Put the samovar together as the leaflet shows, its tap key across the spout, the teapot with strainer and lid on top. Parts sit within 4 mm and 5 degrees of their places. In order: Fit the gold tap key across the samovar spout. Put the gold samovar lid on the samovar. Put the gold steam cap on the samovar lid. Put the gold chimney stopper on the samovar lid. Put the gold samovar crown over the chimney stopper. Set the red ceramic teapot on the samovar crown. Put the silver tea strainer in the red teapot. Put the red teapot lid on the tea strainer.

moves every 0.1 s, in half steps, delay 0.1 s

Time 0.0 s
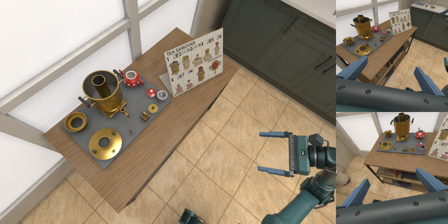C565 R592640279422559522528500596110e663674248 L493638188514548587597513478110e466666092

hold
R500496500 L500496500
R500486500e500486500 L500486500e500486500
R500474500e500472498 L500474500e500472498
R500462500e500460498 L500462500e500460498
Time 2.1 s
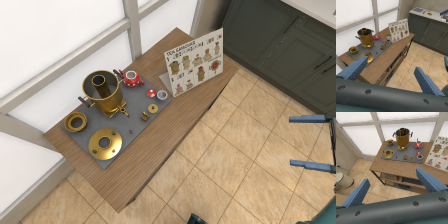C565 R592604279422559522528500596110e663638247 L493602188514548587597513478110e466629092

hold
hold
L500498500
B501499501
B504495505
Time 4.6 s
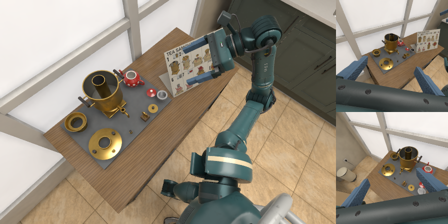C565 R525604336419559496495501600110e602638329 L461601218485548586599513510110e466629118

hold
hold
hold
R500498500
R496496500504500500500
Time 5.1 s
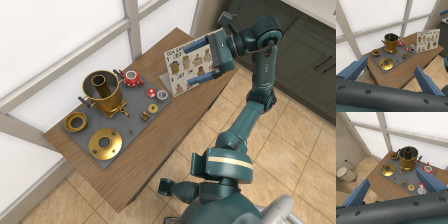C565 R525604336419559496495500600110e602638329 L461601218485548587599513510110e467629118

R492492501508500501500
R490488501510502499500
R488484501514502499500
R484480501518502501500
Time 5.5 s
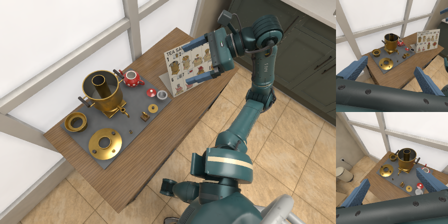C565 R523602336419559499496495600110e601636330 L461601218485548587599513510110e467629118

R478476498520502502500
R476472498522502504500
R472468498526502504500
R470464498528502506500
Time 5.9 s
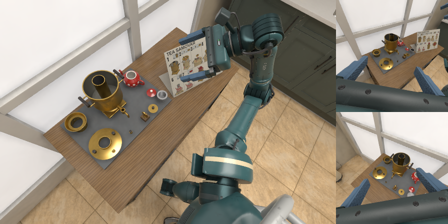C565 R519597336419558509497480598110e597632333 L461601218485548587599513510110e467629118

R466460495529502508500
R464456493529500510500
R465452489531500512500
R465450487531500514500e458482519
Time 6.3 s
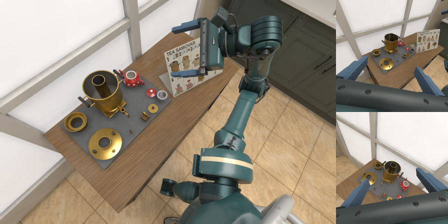C565 R512588335416550522500459591110e589627337 L461601218485548587599513510110e467629118

R465448487529500518500e452488520
R465448487526498522500e446494520
R463452489520498524500e440500520
R454470495506500521500e424512522
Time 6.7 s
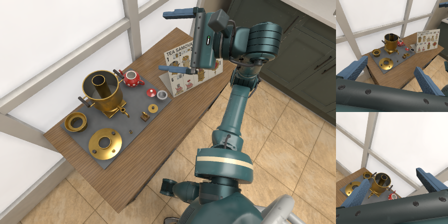C565 R504577332411532532507440580110e579624342 L461601218485548587599513510110e467629118

R440502503485500515500e414522522
R427538513462500505500e412536519
R418570518444502498500
R418596524434506493500e417568504 Le498500500
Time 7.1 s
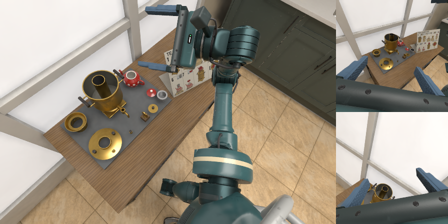C565 R491577333408526529513450585110e562629346 L461601218485548587599513510110e466630118

R422616526429512491500e454578495
R436632529425518486500e451588484
R444646530423522482500e454602476
R456658527425526480500e469608466
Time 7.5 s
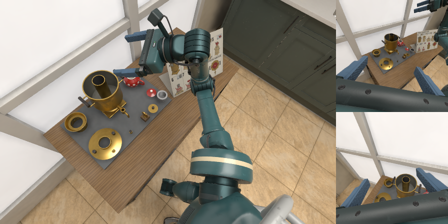C565 R475601339412544517519499598110e545647345 L461601218485548587599513510110e467629118

R470658520435526481500e489604461
R481642515451518486500e509592459
R483618507472506494500e529578462
R486592505490496503500e543564465
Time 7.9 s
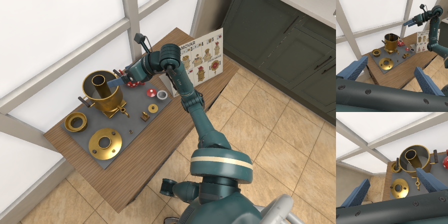C565 R467634343421561505537541583110e542670337 L461601218485548587599513510110e467630118

R492576505501492510500e553554466
R499568508507494513500e561546466
R509564513509496511500e565538467
R517562517511498511500e569532465
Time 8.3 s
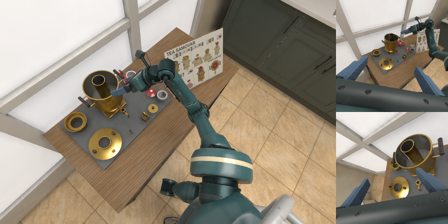C565 R465653345417556501532546583110e553682329 L461601218485548587599513510110e467629118

R524558522511500509500e571526463
R532554525514504507500e571518465
R536550527516506507500e571512465
R542546529516506505500e571506465
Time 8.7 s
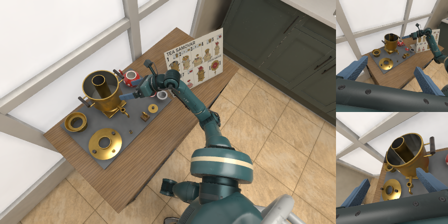C565 R470666350413550506529540587110e569688321 L461601218485548587599513510110e467629118

R546540530516508503500e569500465
R550534530516508503500e565496467
R552528528518508501500e563490469
R552524528518510499500e558486470
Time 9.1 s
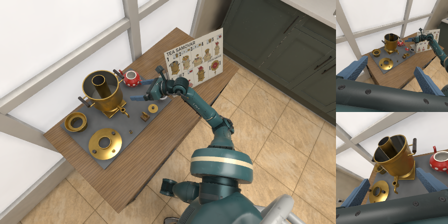C565 R481676357412545518533529590110e587688311 L461602218485548587599513510110e467630118

R550520528518510499500e552484472
R548516524518508499500e548482474
R547510522516506497500e542480477
R543508519514506497500e536480479
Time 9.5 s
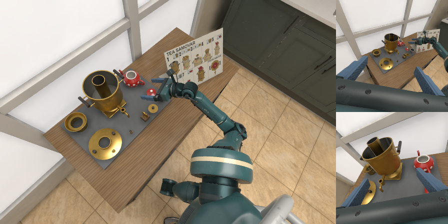C565 R491680362414543528538517591110e596685307 L461601218485548587599513510110e467630118

R539506519514506497500e534482480
R533504517512506497500e527484484
R529502512510504497500e523484488
R523502510508502497500e519488489
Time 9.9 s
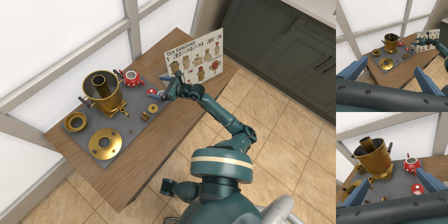C565 R500681366416541536543506590110e603681302 L461601218485548587599513510110e467629118

R517500507506502498500e513492493
R512500505504502498500e508494495
Re504496496
hold
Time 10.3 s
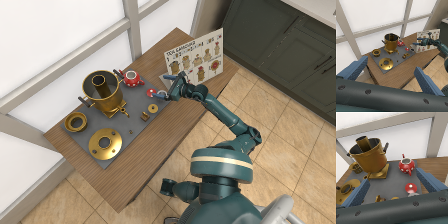C565 R504681367418541540544501590110e607679301 L461601218485548587599513510110e467629118

hold
hold
R499512492500500500460
R498528480500500500460
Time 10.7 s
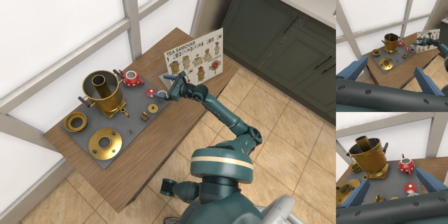C565 R504681367418541540544501590110e607678300 L461601218485548587599513510110e467629118

R495546465500500500460
R494562451502500500460
R496570444502500500460
R497572440500500500460
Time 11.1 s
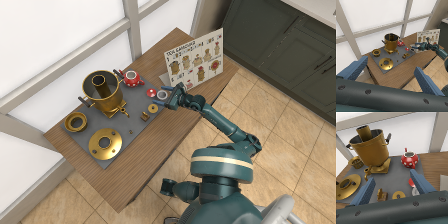C565 R503693359418540540544500590078e607683293 L461601218485548587599513510110e467629118

R494576441
R492578445
R492578451e495514456
R489572459e494510467
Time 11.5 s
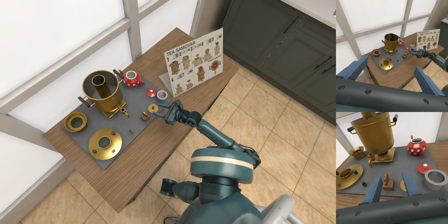C565 R501710346418540541544500590042e606688278 L461601218485548587599513510110e467629118

R490556469
R491538481
R497520492
hold
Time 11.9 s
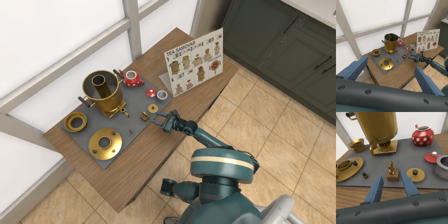C565 R499721340418541540544500590042e604690272 L461601218485548587599513510110e467629118

R500500500
hold
R498500502
R490504505
R479508510
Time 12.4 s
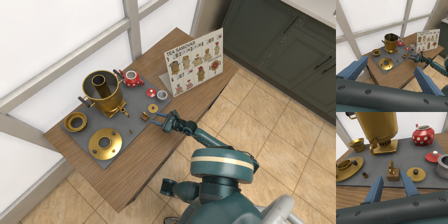C565 R498721341418541540544500590042e603691273 L461601218485548587599513510110e467629118

R467514516
R458518519500500498500
R458520519
R463518517
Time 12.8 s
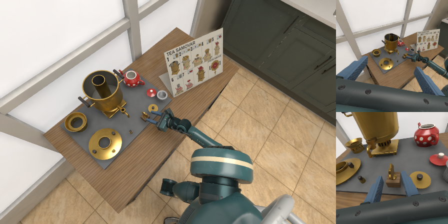C565 R491724344418541540544500590042e597696275 L461601218485548587599513510110e467629118

R473514514
R481508509500500500460
R490504505500500500460
R496502502500502500462
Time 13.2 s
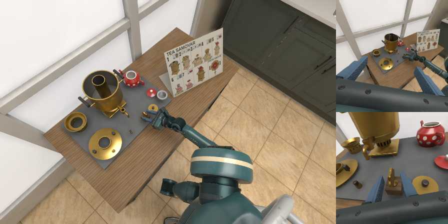C565 R486727347418541540544500590034e590700278 L461601218485548587599513510110e467629118

hold
hold
hold
hold
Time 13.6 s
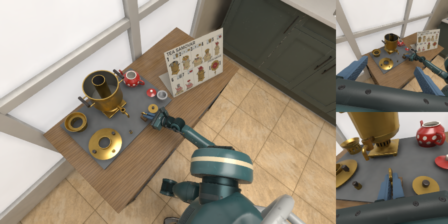C565 R486727347419541541545500589006e589700277 L461601218485548587599513510110e467629118

hold
hold
R500484500
R500464500500498500500
R498450500500494500500
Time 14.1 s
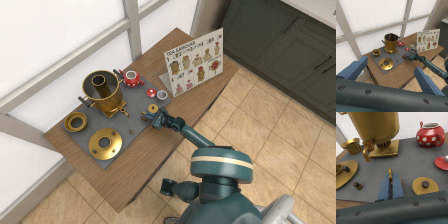C565 R486725347419541541545500589005e589701277 L461601218485548587599513510110e467629118

R496446498500490500500
R488446495500480500500e529472564
R481448489500468500500e535456595
R477456486500464500500e529448598
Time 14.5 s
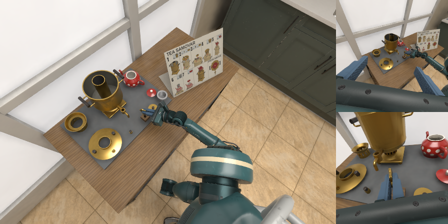C565 R484713346414542531534500594005e592697284 L461601217485548587599513510110e467629118

R475462486500464502500
R477468486500464500500
R479474488500464500500
R479476488500464500500
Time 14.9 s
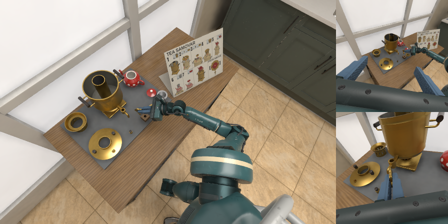C565 R478705343409542506506499600005e597686305 L461601218485548587599513510110e466629118

R481478489500464500500
R481480489500464502500
R483484491500464502500
R483486493500464500500
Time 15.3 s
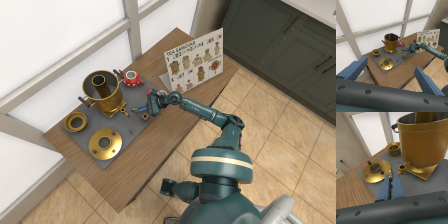C565 R474700340412541478475499597005e589682317 L461601218485548587599513510110e467629118

R483486493500464500500
R480488495500464500500
R480490496500464500500
R480490498500464500500
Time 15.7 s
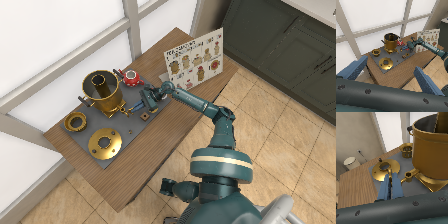C565 R470697339421541454449499586005e578679326 L461601218485548587599513510110e467629118

R478492500500466500500
R478494502500466500500
R479496506500468498500
R483498507500476498500
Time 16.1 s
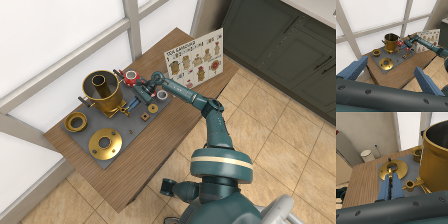C565 R466696340434541437431500572005e567676332 L461601218485548587599513510110e467629118

R490500505500484500500
R494500504
R498500502500498500500
hold
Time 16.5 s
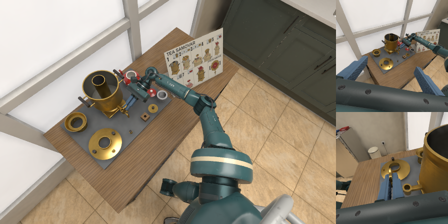C565 R464696341441541430424500565005e558673335 L461601218485548587599513510110e467629118

hold
R487500509
R475500518
R472500520500498502500
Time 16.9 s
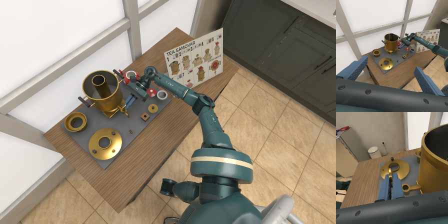C565 R462696342441541430424500565005e556673335 L461601218485548587599513510110e467629118

R477502516
R485504511500500500500
R491510507
R496514504
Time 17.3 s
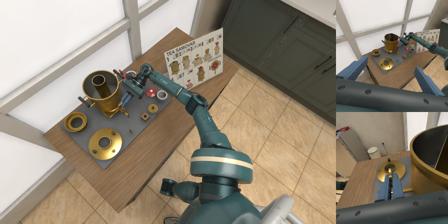C565 R458696345442540430423500564005e548672336 L461601218485548587599513510110e467629118

R498516500
R500522500
R500528500
R500528500
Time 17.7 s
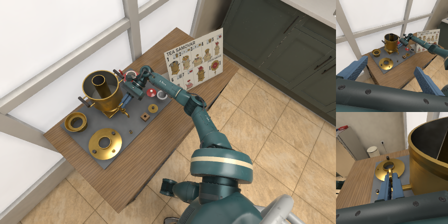C565 R457702346441540430423500564005e546674335 L461601218485548587599513510110e467629118

R500524500
R500514500
hold
R500502500
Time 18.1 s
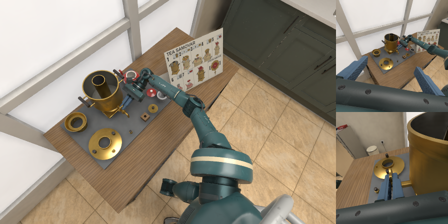C565 R457705346441540430423500564005e545675334 L461601218485548587599513510110e467629118

hold
R500502500500500500516
hold
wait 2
R502498502
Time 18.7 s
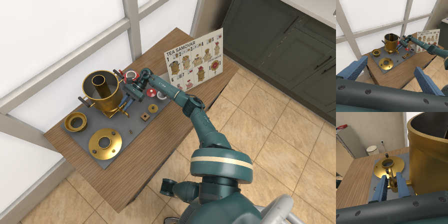C565 R457705346441540430423500564021e545675334 L461601218485548587599513510110e467629118

R511492513
R522484526
R528478530500502500500
R530470526500506498540
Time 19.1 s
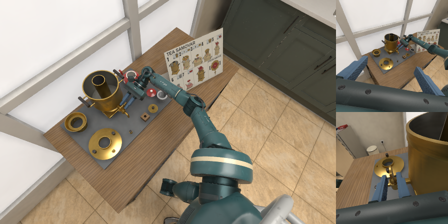C565 R460704348441540430423500564021e546673335 L461601218485548587599513510110e467629118

R532456500502506498540
R532442468502508498540
R525454436502512498540e595500491
R514474415502516498540
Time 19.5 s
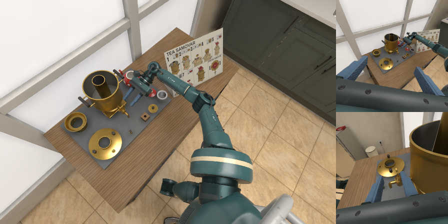C565 R466694348438542433427500568044e559670337 L461601218485548587599513510110e466629118

R499504408500522496535
R483528408502528496500
R468548415504532494500
R459560427504534494500
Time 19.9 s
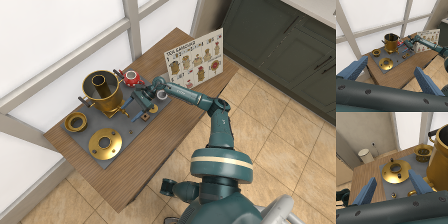C565 R466694329430546446439500579080e575674331 L461601218485548587599513510110e467629118

R451568438502532494500
R446574448503530492500e470514500
R443576460503526492500e456530493
R442574468502522494500e450552476
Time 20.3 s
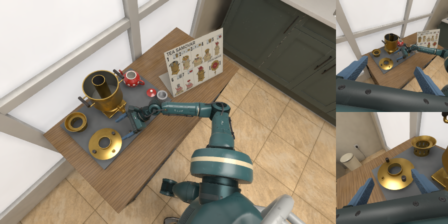C565 R456709315421551466460500592088e574676330 L461601218485548586599513510110e467629118

R453562478502514496500e456550471
R467544487502506496500
R482524495
R494510498
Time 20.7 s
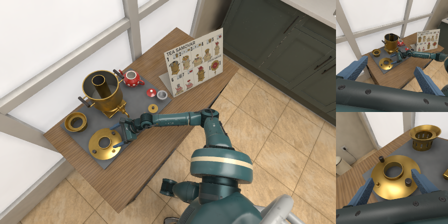C565 R445723310420554476471500596088e564686324 L461601218485548587599513510110e467629118

R500502500500500500500
R500500500
R498502500
R492506497
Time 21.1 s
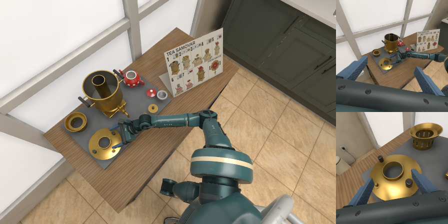C565 R445723310420554476471500596088e564686324 L461601218485548587599513510110e467629118

R484512497500502500500
R472520494
R463526489
R461526489
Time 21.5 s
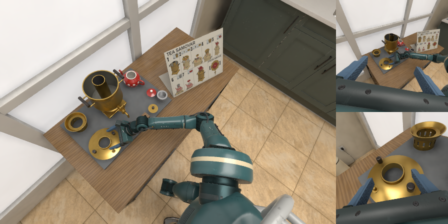C565 R440727309419554476472500596088e560689322 L461601218485548587599513510110e467629118

R465522489
R475516492
R484512495
R492506497
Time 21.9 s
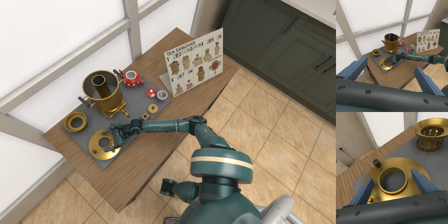C565 R433731307419554477472500596088e553693318 L461601218485548587599513510110e467629118

hold
hold
R500500500500500500472
hold
R498502500
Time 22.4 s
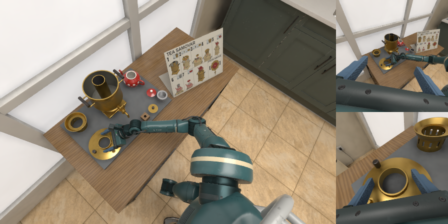C565 R433732307419554477472500596083e552693318 L461601218485548587599513510110e467629118

hold
hold
hold
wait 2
R502484500
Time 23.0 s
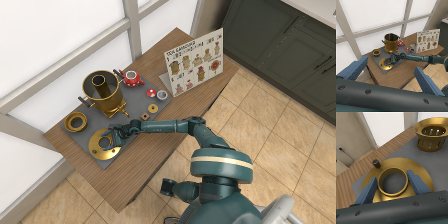C565 R432732307419554477472500596070e551693318 L461601218485548587599513510110e467629118

R504464500
R506434500
R510414499
R512400503
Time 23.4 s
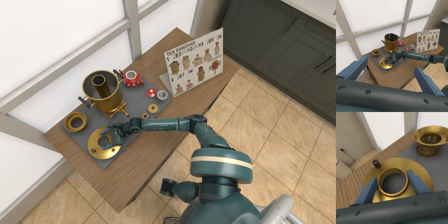C565 R434722307420555477472500596070e553691320 L461601218485548587599513510110e467629118

R514400507
R515400513
R515400519
R512402523
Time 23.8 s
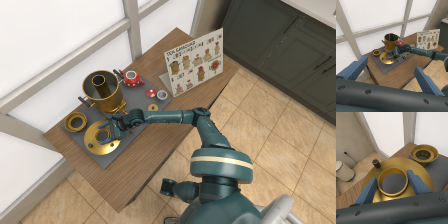C565 R437700309420555477473500596070e555685326 L461601218485548587599513510110e467629118

R510404529500498502500
R509406537
R511410545500498500500
R508416553
